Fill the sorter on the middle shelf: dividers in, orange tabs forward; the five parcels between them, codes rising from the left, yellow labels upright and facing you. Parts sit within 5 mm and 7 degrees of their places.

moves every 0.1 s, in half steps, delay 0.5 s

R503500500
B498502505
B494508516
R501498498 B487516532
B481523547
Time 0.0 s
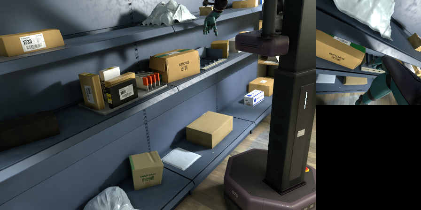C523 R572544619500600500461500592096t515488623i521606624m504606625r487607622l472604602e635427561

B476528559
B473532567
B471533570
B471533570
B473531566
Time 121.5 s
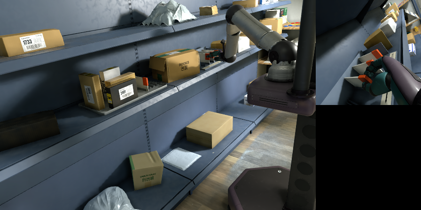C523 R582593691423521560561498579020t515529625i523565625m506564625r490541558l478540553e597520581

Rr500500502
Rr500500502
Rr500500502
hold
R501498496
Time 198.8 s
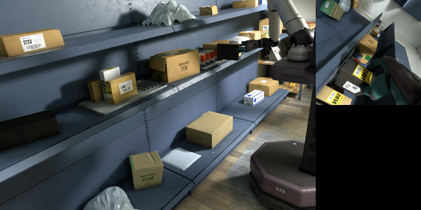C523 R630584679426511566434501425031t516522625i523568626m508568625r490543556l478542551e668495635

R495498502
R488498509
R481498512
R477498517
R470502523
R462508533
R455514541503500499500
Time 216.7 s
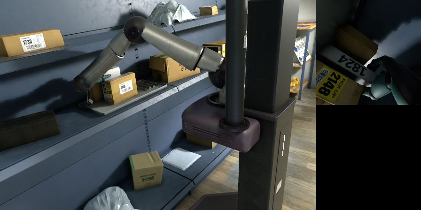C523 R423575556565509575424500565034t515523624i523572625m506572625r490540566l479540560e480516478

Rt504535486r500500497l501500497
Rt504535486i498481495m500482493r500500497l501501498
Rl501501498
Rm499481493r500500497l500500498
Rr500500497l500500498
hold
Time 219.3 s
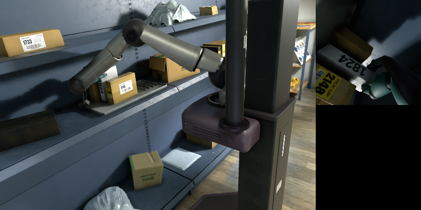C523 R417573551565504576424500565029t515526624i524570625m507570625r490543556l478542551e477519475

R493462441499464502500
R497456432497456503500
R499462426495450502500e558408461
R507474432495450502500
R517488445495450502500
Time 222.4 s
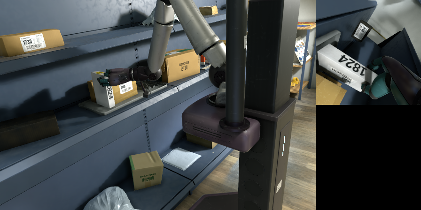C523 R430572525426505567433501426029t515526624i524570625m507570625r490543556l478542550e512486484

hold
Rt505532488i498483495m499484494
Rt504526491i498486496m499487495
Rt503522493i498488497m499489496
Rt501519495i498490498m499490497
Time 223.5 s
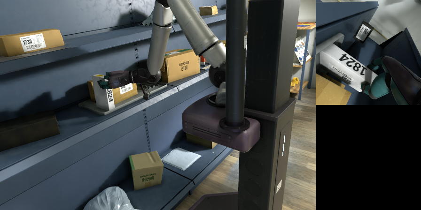C523 R429575525426506567433501426030t516525624i523571625m506570625r490543556l478542550e510487486

R508498497497500501500
R515496489492498503500
R524492482487498499500
R530488478482498491500
R534486473478498480500
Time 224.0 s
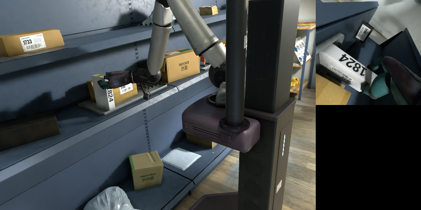C523 R429575525426506567433501426031t516524625i523570625m507570625r490543556l478542550e510487486

R541486467470498471500
R545488462465498463500
R550492460461498457500t499512497i500494498m499495498
R551496458460498454500
R550502460460498454500
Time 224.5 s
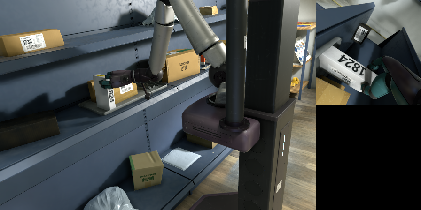C523 R433574522426512566433497425031t516524624i523571626m507570625r490543556l478542550e515484483

R547508463462500455500
R543512467465500458500
R536514473469500464500
R530512479475500471500
R520508486482500480500t502513497m500495499
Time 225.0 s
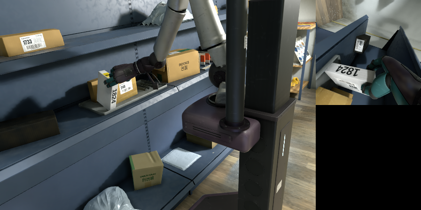C523 R441574513432547557434496425031t515524624i524570625m506570624r490543556l478542550e533475474

hold
hold
hold
hold
hold
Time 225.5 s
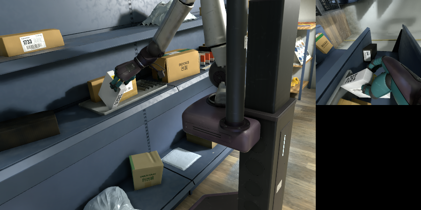C523 R449578507447573543434496425031t514524624i524570625m506570624r490543556l478542550e539474471

hold
Rt503517496i499492499m500493499r500500501l500500501
Rt504528491i498487497m500487497
Rt506537486i498482495m500483494
R503496499t505537485i498481494
R503486499503500503500t505537485i498480494m499482493r500500499
R504474500508500507500
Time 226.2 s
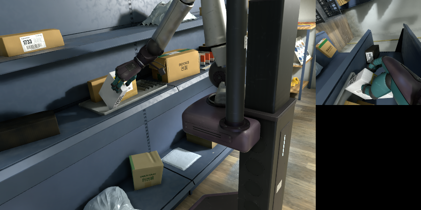C523 R450579506450576541433496425031t514524624i524570625m506570624r490543556l478542551e539474471

R509470499511500511500
R516472498512498513500
R532480495512492513500
R552486494513484516500
R578498494515474517500
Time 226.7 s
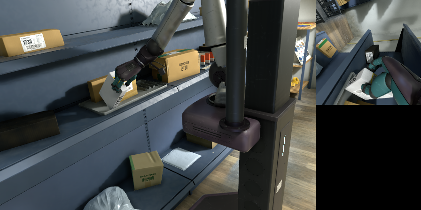C523 R450578506449575541434496425029t515526624i524570625m507570625r490543556l478542551e540473470

R598506497516470519500
R606514509517468522500
R607518523517470524500
R601520538517474524500
R596522546517476524500
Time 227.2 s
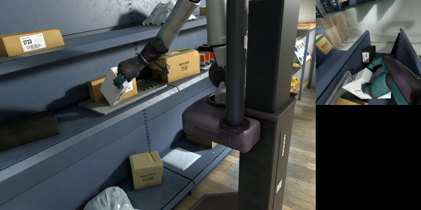C523 R455573506440567544438497422029t515526624i524570625m506570625r490543556l478542551e546472467

R579518544514482520500
R562514535511486517500
R539508522
hold
R509500504501498503500
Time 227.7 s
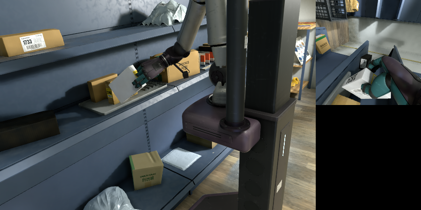C523 R474576509423552537456499410029t516526624i524570625m506570625r490543556l478542551e544473473

hold
R502498501
hold
hold
hold
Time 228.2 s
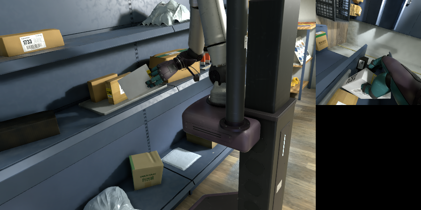C523 R484578514416543534463500407029t516526624i524570625m506570625r490543556l478542551e540475481

R500500500
hold
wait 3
B500497500
B499490500
B498481500
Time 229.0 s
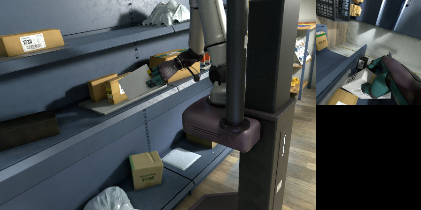C523 R484578514416542534463500407029t516526624i524570625m506570625r490543556l478542551e540475482

B498472501
B497465501
R502500501 B497459501
B496453501
B496447501
B495441501
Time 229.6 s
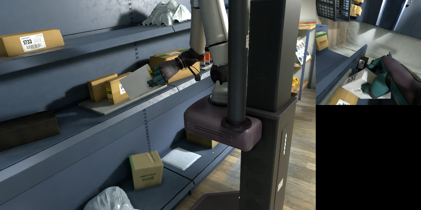C523 R488578517416542534463500407029t516526624i524570625m506570625r490543556l478542551e545475487

B495437501
B494433501
Rt503537485l501500499 B494431501
B494429501
B495428501
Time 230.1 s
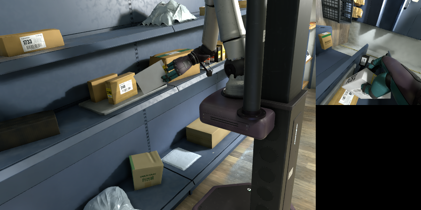C523 R506578534416542533463500407029t516526624i524570625m506570625r490543556l478542551e565475504

B494428502
B494428502
R503498499 B494430501
B495433501
B495436501
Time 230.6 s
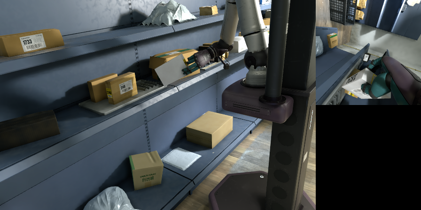C523 R533578558416542533464500407029t515526624i524570625m506570625r490543556l478542551e592475529

B495440501
B496445501
B496451501
B496457501
B497463501
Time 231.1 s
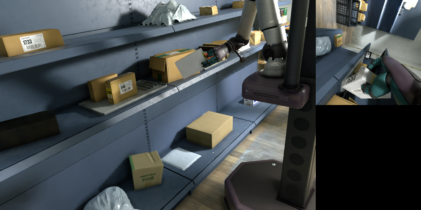C523 R561578583415542532464500407029t515526624i524570625m506570625r490543556l478542551e620475553

B498470501
B498478500
B499487500
B499494500
hold
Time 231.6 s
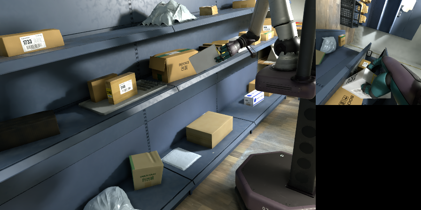C523 R581578601415542532465500406029t515526624i524570625m506570625r490543556l478542551e638475571

hold
hold
hold
R514504512502504505500
R529512525504506510500
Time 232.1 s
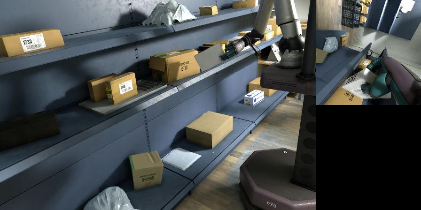C523 R587578606415542532465500406029t515526624i524570625m506570625r490543556l478542551e643475575

R550524547507512516500
R565532563511516522500
R573540580513520527500
R574546593514522529500
R564550607516522530500
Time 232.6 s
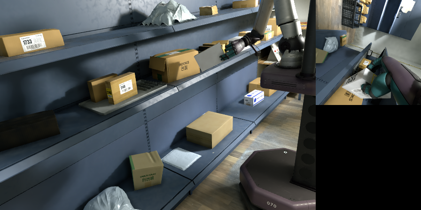C523 R588578607415541533464500407029t515526624i524570625m506570625r490543556l478542551e643476577

R551550616516524528500
R538550622517524527500
R528548622516524524500e534588601
R520546619517522522500e549580585
R518540609516520519500e551572571
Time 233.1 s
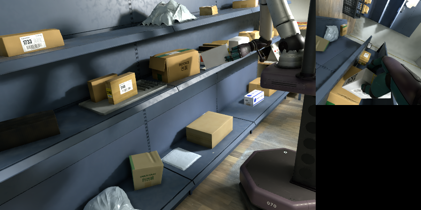C523 R600585622414525545453500412029t515526624i524570625m506570625r490543556l478542551e640488602

R515532589513516516500e541560554
R510524565511512511500e534544538
R506514539e526526521
R503506519503504503500
hold
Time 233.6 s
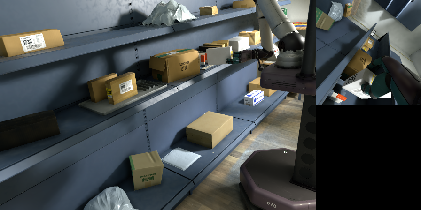C523 R607594647420505560440500420029t515526624i524570625m506570625r490543556l478542551e647505622

hold
hold
R494498500
R485498500503500499500
R478498506
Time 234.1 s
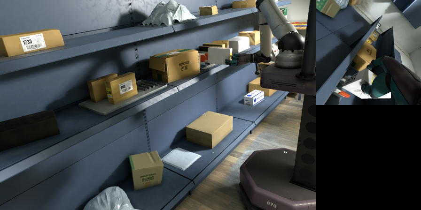C523 R609598658424497565435501424029t515526624i524570625m506570625r490543556l478542551e652511627

R475498513
R465502527
R456508538
R446514547
R441516554498502499500
R436516556
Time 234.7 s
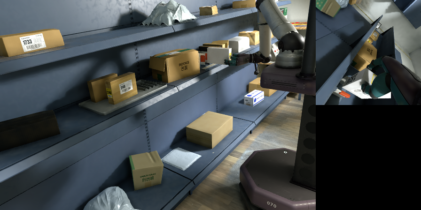C523 R607598659424496565435501424029t515526624i524570625m506570625r490543556l478542551e651511627

R433514557
R436512556
R437508552
R450508542
R464508530
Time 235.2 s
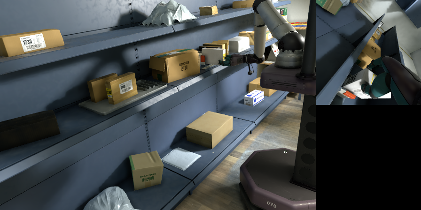C523 R597600668424497565435501424029t515526624i524570625m506570625r490543556l478542551e647515629

R480506518
hold
hold
hold
hold
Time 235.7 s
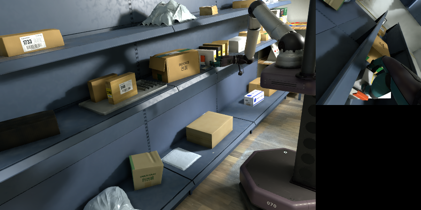C523 R585603678424498565435501424029t515526624i524570625m506570625r490543556l478542551e642520631

Rt502519494i498489497m500491497
Rt501500500i500499500m500499500
Rt500498500i500502500m500502500
Rt500497500i501504500m500504500
Rt500491500i500509500m500509500r500499502l500499501
Ri500508500r500497503l500498505
Rt500495500i500503500m500503500r500498506l500499504
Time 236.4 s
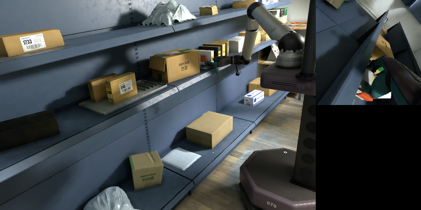C523 R583604680424497565435501424030t515524624i523570625m506570625r490543556l478542551e641521631

Ri500499500m500499500r500499504l501498504
Rt500502500r500500503l501499504
Rr500501504l501499504
hold
Rr500500502l500500502
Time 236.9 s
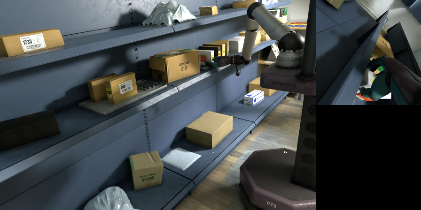C523 R583604680424497565435501424049t515515625i524579625m506579625r490540559l478540554e641521631

R510498491r500500502
R524500478r500499501
R537500468r500499501
R544500462500498500500
R538496466499496497500
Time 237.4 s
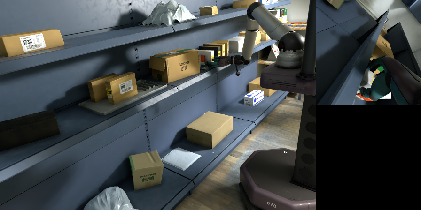C523 R583604680424497565435501424045t515517625i524577625m506577625r490541564l479539559e641521631

R523488475496494494500
R509478482490488487500
R501466483484480481500
R498456484479474472500
R497446481476470464500
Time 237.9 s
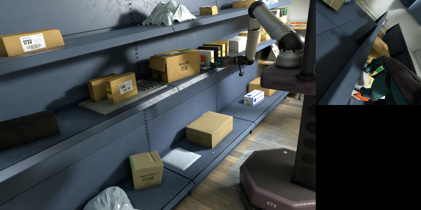C523 R589604675424498565435501424045t515517625i524577625m506577625r490540566l479539559e644519631

R495444481477468462500
R495444481477468460500
R496450483482472465500
R496460488486478471500
R498472490491484479500
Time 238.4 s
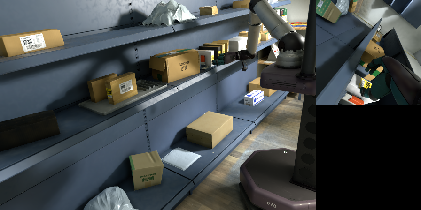C523 R590598671417516553446501416045t515517625i524577625m506577625r490540566l479539559e641510624

hold
hold
R501496498
hold
hold
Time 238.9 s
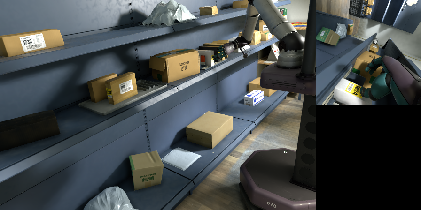C523 R589590667415541534462501407045t515517625i524577625m506577625r490540566l479539559e637501616

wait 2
R493498506
R484498513499500502500
R475498518
R475498520
R478500517
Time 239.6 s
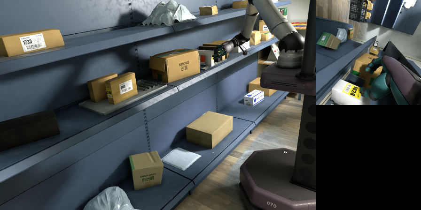C523 R588589667416543533464501407045t515517625i524577625m506577625r490540566l479539559e636501616

R483500515
R490500509
hold
hold
hold
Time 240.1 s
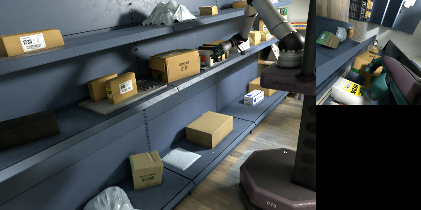C523 R584589670415542532464500407044t515517625i524577625m506577625r490540566l479539559e635503617

R514498486t500494500i500505500m500505500
R527498472t500493499
R526496463500504500500t500494500
R514496460500508500500t500498500
R491494453500516500500
R471492438501524503500t500501500
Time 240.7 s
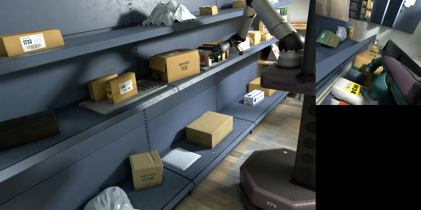C523 R583589671415542532464500407045t515517625i524577625m506577625r490540566l479539559e635504618

R452488417501536503500
R437486401502546505500
R425484387502552505500
R420484380503556503500
R418484379503558503500
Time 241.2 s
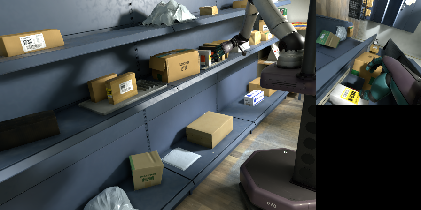C523 R585589665417542537459500409055t515511624i524582625m506582625r490540566l479539559e635497612

R421486383504556502500
R424488391502554501500
R427488399502550501500
R431488405502548501500
R433488410504546502500
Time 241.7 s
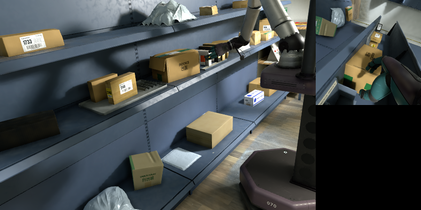C523 R571586646432538563431499427055t515512624i524582625m506582625r490540566l479539559e634484592

R440488419504542502500
R454492433502534501500
R468494452502524501500
R483496473
hold
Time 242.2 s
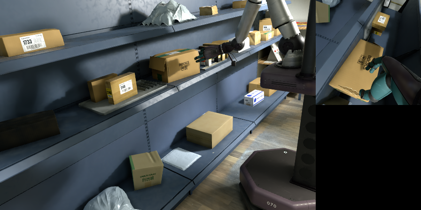C523 R556583626459536584410500456055t515512624i524582625m506582625r490540566l479539559e628480575

hold
hold
hold
hold
hold
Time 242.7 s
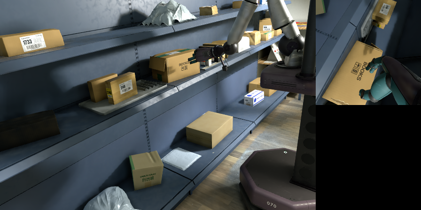C523 R549582615476534591403500474055t515512624i524582625m506582625r490540566l479539559e622480567

R504498502
R506496502
hold
hold
R504498500
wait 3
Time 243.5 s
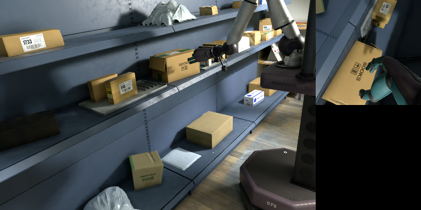C523 R549582615476534591403500474055t515512624i524582625m506582625r490540566l479539559e623480567

B500503500
B501510500
B502519500
B503528500
B503536500
B504544500
B505550500
B506556499
